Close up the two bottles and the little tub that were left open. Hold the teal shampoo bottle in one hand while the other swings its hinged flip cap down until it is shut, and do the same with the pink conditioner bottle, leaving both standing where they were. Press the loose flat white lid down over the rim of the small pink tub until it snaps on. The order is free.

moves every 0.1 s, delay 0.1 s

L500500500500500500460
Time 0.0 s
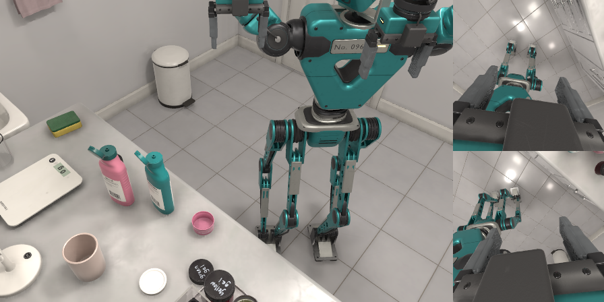C546 R508607439500600500400500495094e482575504 L585608414500600500400500495094e651568443

R497503499499501500500e494506499 L498501498500500501460
R492508498496501501500e485516498 L495503495499501504460
R483516496493502501500e478527503 L490506491498503508460
R473524494489505502500 L484508487498504511460
R466531493486506503500 L480510483498505514460
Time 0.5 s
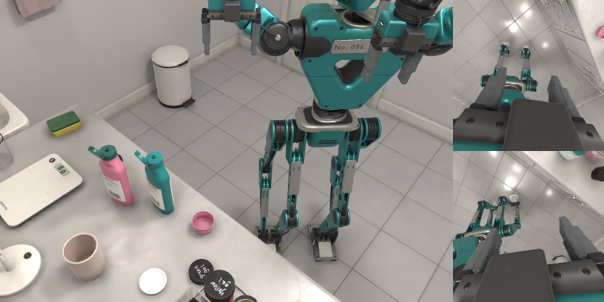C546 R502612438499600492400499498094e476582504 L582610411491600498400491498063e652569442

R462535492484507503500e482549522 L477511480497505517460
R461537491483507504500e493544531 L476512479496506518460
R461536491483507504500e503536538 L477512479496506518460
R460536492483507504500e511529540 L477511479497506518500
R459536492483507504500 L477511479497506518500
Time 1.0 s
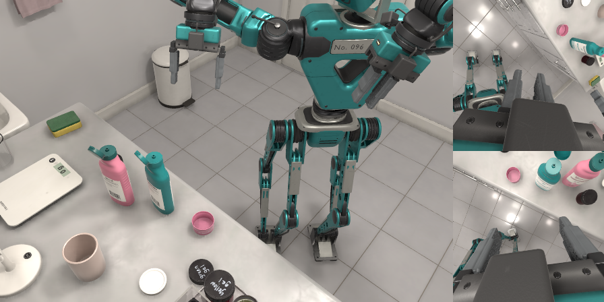C546 R481632433490592462401495512094e469606518 L569617400460591495409460510018e656578434

R458536492482507504500 L477511480496505518500
R458535493482508504500 L477511480496505518500
R458535494483508504500 L477510480497506518500
R458535493483508504500 L477510479497506518500e499530485
R458535494482508504500e511517513 L478510480496505517500
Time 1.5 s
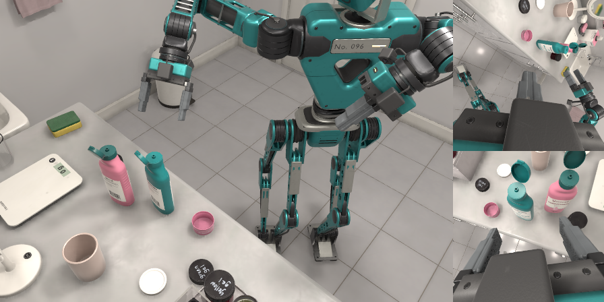C546 R459652428478574437404495527094e477620535 L556622388431572497429433522000e659593424

R457535495482507504500e507517509 L480509483497505516500
R460533495484507504500e501511502 L485506486498504513500
R465530494486507503500e496507496 L489505490498503509500e498515496
R473523496490505502500e495508494 L494502494499501505500e497512496
R482515497494503501500e496509495 L498500498499500502500e499509497
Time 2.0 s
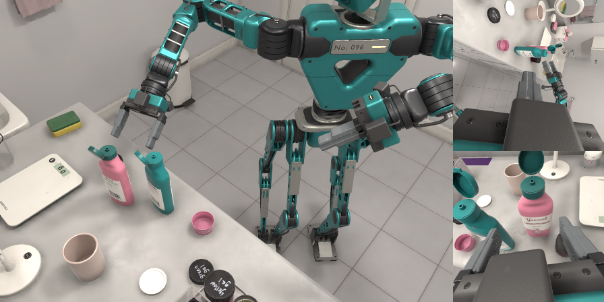C546 R439669424466551421408499540094e478628537 L547626380416554499449420531000e657607418

R490508498497502501500e497506497 Le500503499
Re499501499 L500500500500500500500
hold
R499500501
hold
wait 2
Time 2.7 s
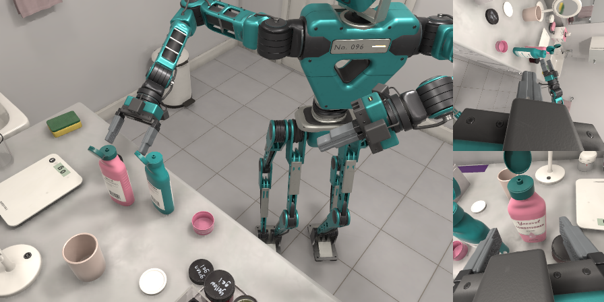C546 R435672423463547420409500542094e477630535 L547627380415553499449419531000e656609418

R499500501
hold
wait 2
R498502496
R496505491
R493510483
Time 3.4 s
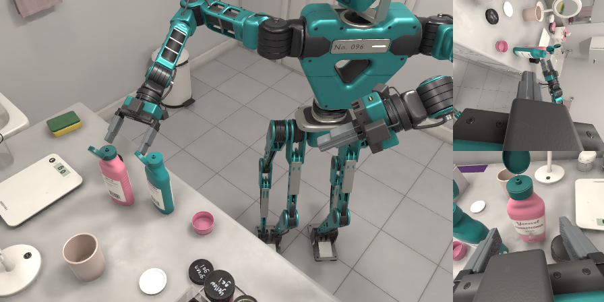C546 R434673422463547420409500542094e477630535 L547626380415553499449419531000e656609418

R490515476
R488517472
R487517472
R489513477
R493509483500500500460e493511483
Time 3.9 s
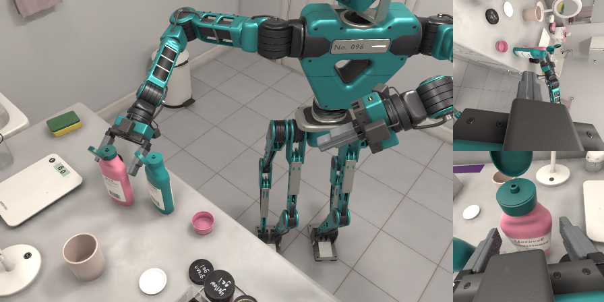C546 R428681409463547420409500542094e469638522 L547626380415553499449420531000e656609418

R496505491500500500460e497508491
R498502497500500500460e499501498
R500501500500500500460
R500500500500500500460
R500500500500500500490
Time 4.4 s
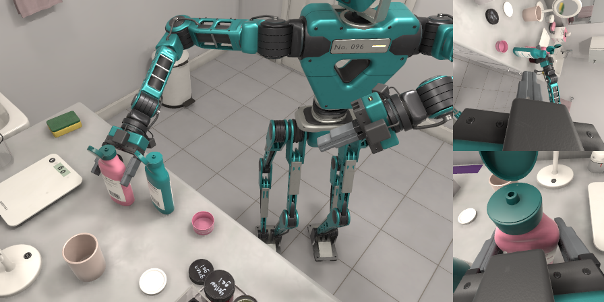C546 R426683405463547420409500541079e467640518 L547626380415553499449420531000e656609418

R500500500500500500490
R500500500500500500490
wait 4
R500496501
R502491502
R507483507499498500500
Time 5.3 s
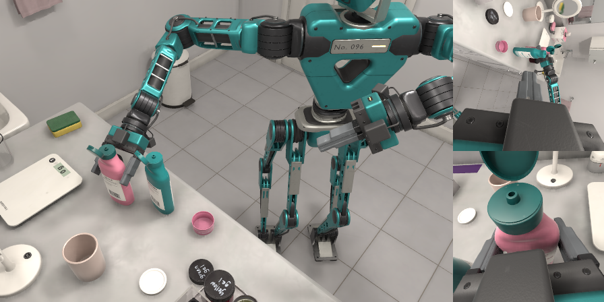C546 R426682405463547420409500542079e467640518 L547627380415553499449420531000e656609418

R512479514499495500500
R520479523500493500500
R525481529500491500500
R526484528499490500500
R525487525499491500500
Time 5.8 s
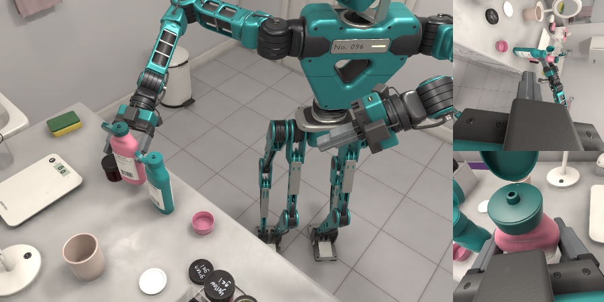C546 R436672416473547416405500530079e471623527 L547626380415553499449419531000e656609418

R525490522500491501500
R532493516500489500500
R540498509500486500500
R547505498500484500500
R550511487500484500500
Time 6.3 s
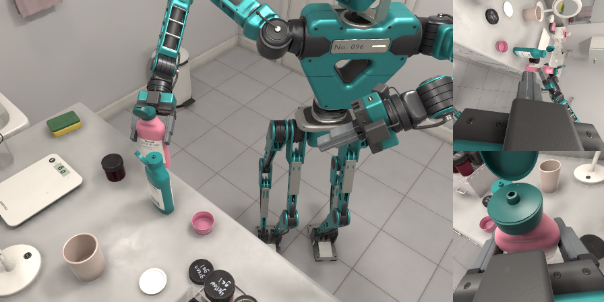C546 R454669425492547412400500509079e478596526 L547626380415553499449419531000e656609418

R551512480500483500500 L499501499
R551509478500482500500 L498502498
R551505476500482500500 L498503496
R551499474500482500500 L497504496
R550494473500482500500 L495505496
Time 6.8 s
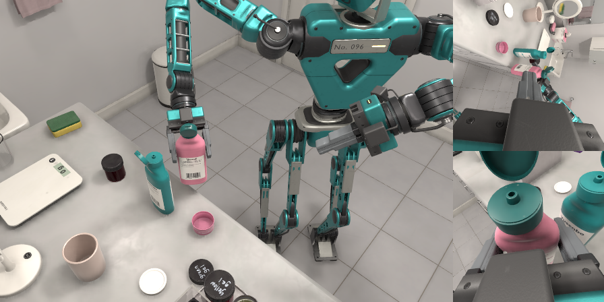C546 R483674413521547414403500476079e471600518 L546627379415553499449419531000e655609417

R549492472500482499500 L495506495
R548491472500482499500 L496506494
R548491473500482500500 L496506494
R545491474499483500500 L495505495
R541491476499484500500 L496504495
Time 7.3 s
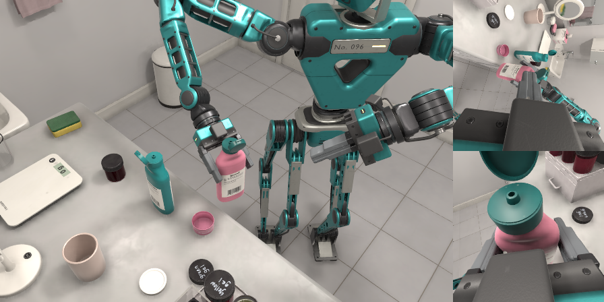C546 R510670398550547427417500444079e464599495 L543631376415553499449420531000e651612416

R539491478500485500500 L496505496
R538491478500486500500 L496505495
R533492480500487500500 L496504495
R524494486500490500500e510491469 L496504496
R515495491499494500500e509490479 L498503497
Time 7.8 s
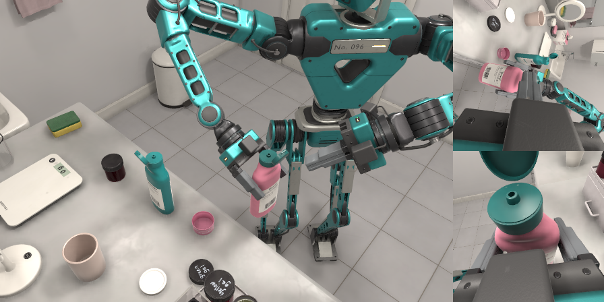C546 R531666386568547443436501424079e465598472 L541633373415553499449419531000e648614416

R507496496e506493489 L499501499
hold
L500501500
hold
hold
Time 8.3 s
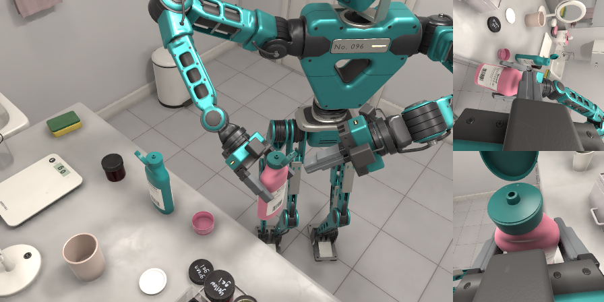C546 R533666384569547445438500422079e468595466 L541634373415553499449420531000e646615416

hold
L497500503
L494501506
R500500500 L489501510
L485501514
L482501516
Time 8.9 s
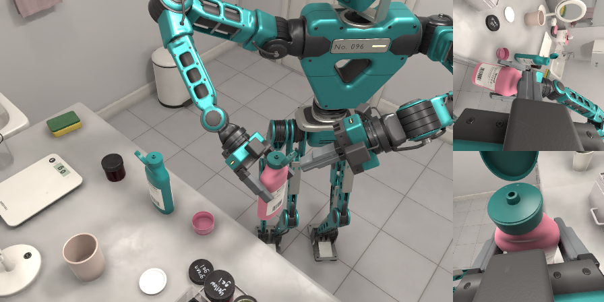C546 R533666384569547445438500422079e468595466 L538634375415553499449419531000e645614416

L482501517e492493502
L483506517e492494502
L485509515
L489509510
L492509507
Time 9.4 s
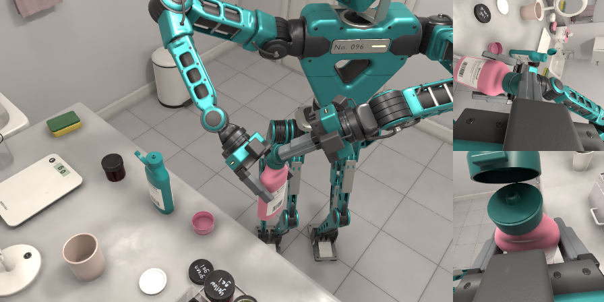C546 R533666384569547445438500422079e468595466 L529636383415553499449419531000e641612416

L496507505
R500499500 L499505502
L500502501
L502499501
L505493501
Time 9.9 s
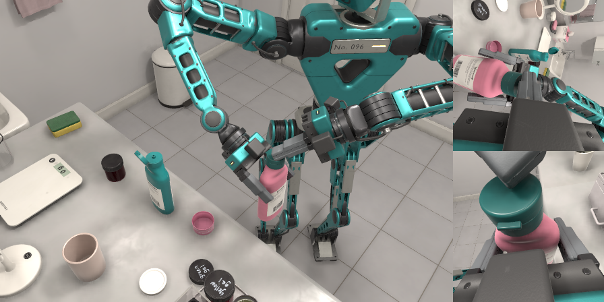C546 R533666384570546445438500422079e468596466 L526639385415553499450419531000e640613416

L507487501
L508483500
L507485500
L504491500
hold
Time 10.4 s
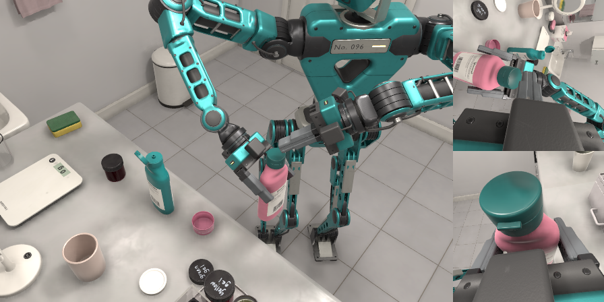C546 R533666384569547445438500422079e468595466 L529633386415553499449419531000e643610417

L500500500
hold
R499499501
R494499504500502500500
R487499508500504500500
R476499515500507500500
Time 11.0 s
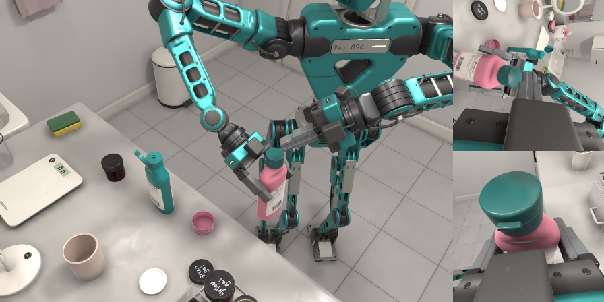C546 R532666385569547444437500422079e468595468 L530632385415553499449419531000e643610417

R466499521500511500500
R458499526500513500500
R454499528500514500500
R453499529500515500500
R452499530500515500500
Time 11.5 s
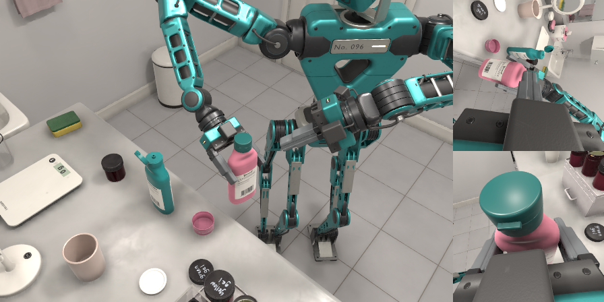C546 R513665397556547431422500437079e467592489 L530632386415553499449419531000e643610417

R452499530500515500500e516483532
R452500529500515500500
R451500527501516501500
R451500525501516501500
R451500520500517500500
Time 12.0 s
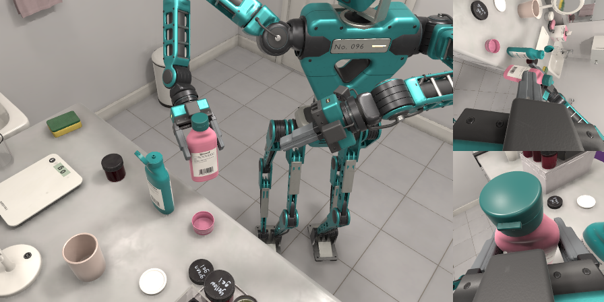C546 R486665413534547418407500462079e475584506 L530632386415553499449419531000e643610417

R451501515500518500500
R451502511500519500500
R451503509500519500500
R452503507500519501500
R454504504500518501500
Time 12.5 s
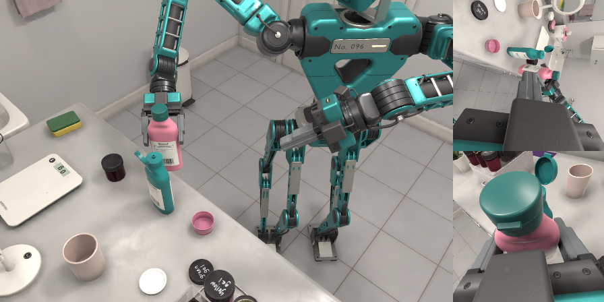C546 R459666421504547412400501496079e477586515 L530632386415553499449419531000e643610417

R457506496500517500500
R461508488500516500500e487541514
R474507488500511500500e490553522
R488504491500506500500e495559524
R494502492500503500500e498555518
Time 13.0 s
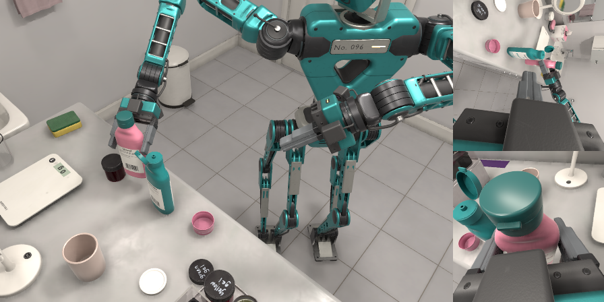C546 R437671418478547415403500525079e472605523 L530632385415553499449420531000e643610417

R495503491500503500500e498541507
R495503491500503500500e497528500 Le500498501
R494502493500503500500e497521498
R494501493500502500500e495513495
R493503493500503500500e496511494 Le500500500
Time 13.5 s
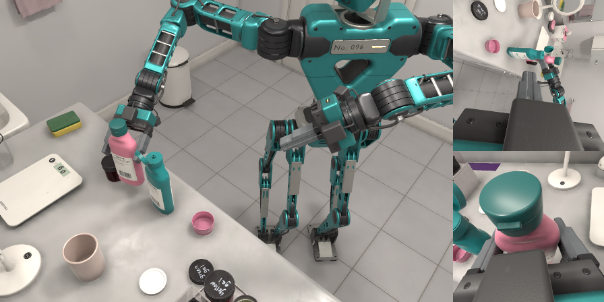C546 R434672413473547416405500531079e471626527 L530632385415553499449419531000e643609417

R494503492500503500500e496510493
R493504491499503500500e496511493
R489512487500505500500e494521487
R486518484500506500500e493526482
R490518488500504500500e496521487
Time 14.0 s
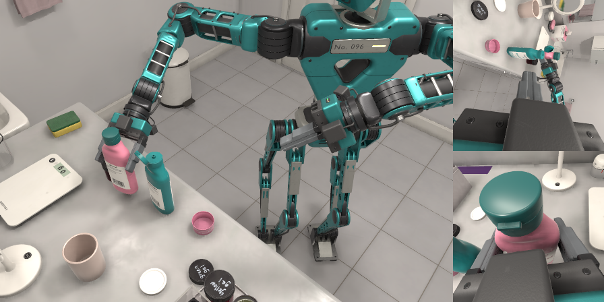C546 R429676408467547418407500538079e468634522 L530632386415553499449420531000e643609417

R497515496500502500500e499513493
R500508500
R500504500
hold
R500501501
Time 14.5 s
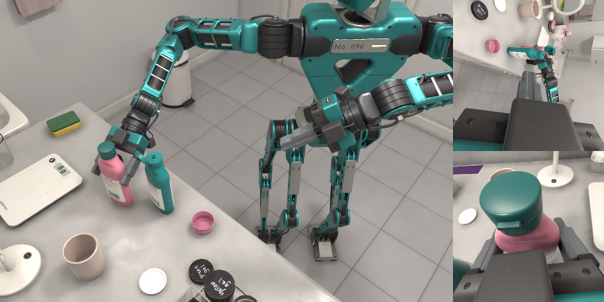C546 R426683404464547419409500541079e467641517 L530632386415553499449420531000e643609417

hold
hold
R500501501500500500516
hold
hold
hold
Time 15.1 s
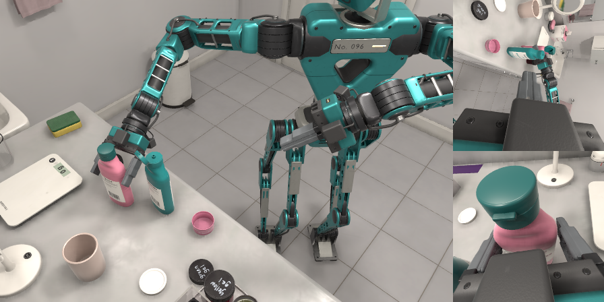C546 R426684405464547420409500541090e467641518 L530632386415553499449419531000e643609417

hold
R501499500
R501498502
R503495508
R508491516
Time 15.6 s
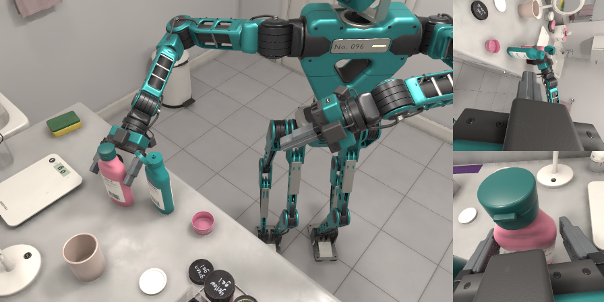C546 R427683406464547420409500541094e467641518 L530632386415553499449419531000e643609417

R513486526501502500500
R517481534501503500500
R522480536501505499500
R526483533503508498500e526505530
R532490522504509497500
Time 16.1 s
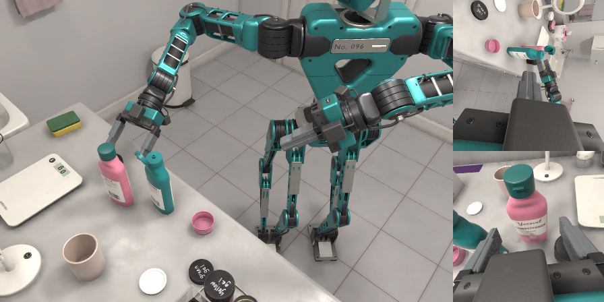C546 R436674422459549423412500547094e476637533 L530632386415553499449419531000e643609417

R539497509503510497500
R542502495503510498500
R542504482503510497500e481525469
R536503473503510497500e468517452
R528501469503509498500e462503442
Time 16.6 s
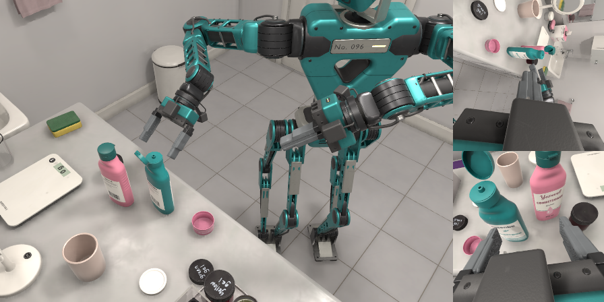C546 R458673421448556435422501563094e478648532 L530632386415553499449420531000e643609417

R518500473503506499500e469494448
R509501481502504499500e480489463
R504501490e490488478
R501501496500501500500
hold
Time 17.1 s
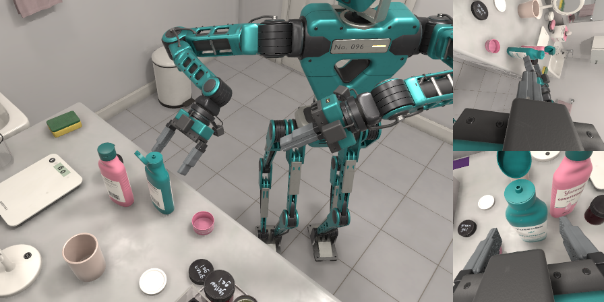C546 R464674411443559442429500570094e464645509 L530632386415553499449420531000e643609417

hold
hold
R497503498500499500500
R494507494500498500500e498494502
R489512489500497499500e496487498 L500500500
R484515485500497500500e496490493
